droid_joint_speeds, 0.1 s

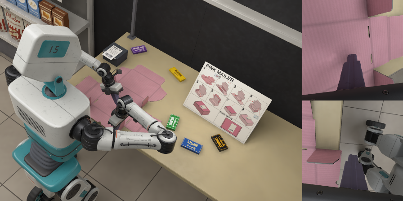R joints 82 51 -98 130 -94 76 -15, 297 -148 59, -13 13 -98, -99 -6 12, 0. L joints 85 21 -107 92 -85 43 -110, 457 -51 35, 3 -48 -88, 5 -87 48, 0. Torso joints 366. Base. Camera -507 -813 1635, 55 32 -77, 62 -78 11

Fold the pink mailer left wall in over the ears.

[0.01, -0.04, 0.03, -0.15, 0.06, 0.01, -0.11, 1.00, -0.13, -0.05, -0.03, -0.14, -0.04, -0.06, -0.08, 1.00, 0.000, 0.000, 0.000, 0.00]
